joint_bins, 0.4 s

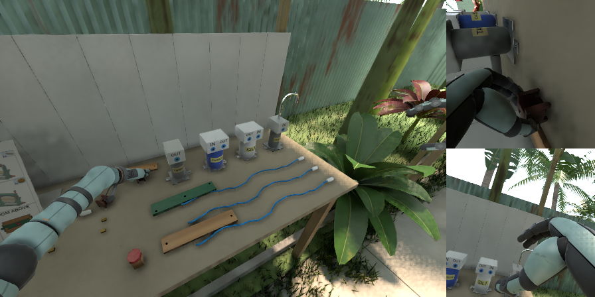R joints 6 63 51 112 125 -79 36, 401 -425 412, 48 62 -62, 80 -2 60, 62, tips 13 2 104, 17 77 106, 3 76 105. L joints 52 40 -34 49 94 -37 -84, 708 317 28, 66 26 -71, -36 93 1, 32, tips 13 -17 105, 18 -61 105, 4 -61 105. Torso joints 272. Base. Camera 134 -8 575, 81 -7 -58, -8 -100 1

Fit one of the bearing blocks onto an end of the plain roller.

128 128 128 128 128 128 128 195 128 128 128 128 128 128 128 128 128 128 128 128 128 128 128 128 46 129 115 125 127 136 126 128 132 127 128 128 128 128
